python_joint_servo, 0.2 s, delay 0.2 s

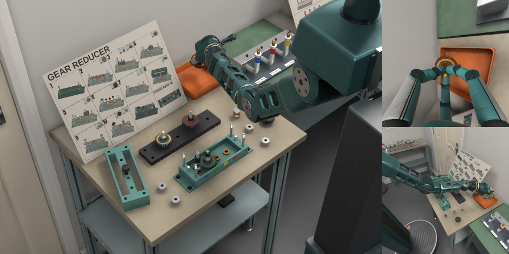R joints 9 34 50 -73 -12 -96, 752 -131 98, 66 -13 -74, -66 38 -65, 3, tips 0 -10 152, 9 5 152, -8 5 152. Torso joints 732. Base. Camera -499 666 1243, 61 -36 -71, -53 -85 -1
arm.servo_j([0.155, 0.601, 0.873, -1.277, -0.205, -1.675])
arm.gripper.move(0.003)
arm.move_thumb(0.000, -0.010, 0.152)
arm.move_index(0.009, 0.005, 0.152)
arm.move_middle(-0.008, 0.005, 0.152)
torso.move(0.732)
base.move(0.000, 0.000, 0.000)

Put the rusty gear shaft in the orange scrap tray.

arm.servo_j([0.155, 0.591, 0.938, -1.054, -0.226, -1.904])
arm.gripper.move(0.000)
arm.move_thumb(0.000, 0.003, 0.145)
arm.move_index(-0.010, -0.006, 0.139)
arm.move_middle(0.010, -0.005, 0.140)
torso.move(0.691)
